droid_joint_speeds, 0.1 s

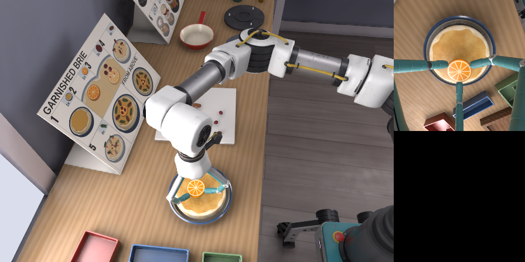R joints 107 23 -79 83 -90 102 131, 613 -10 63, 0 0 -100, -33 95 0, 47, tips 0 -31 176, 25 15 176, -25 15 176. Torso joints 160. Camera 548 341 841, 8 -58 -81, -100 -8 -5

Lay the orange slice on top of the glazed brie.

[-0.02, 0.07, 0.00, 0.09, 0.00, -0.01, 0.02, 0.82, 0.000, 0.000, 0.000, 0.000, 0.000, 0.000, 0.000, 0.000, 0.000, 0.000]
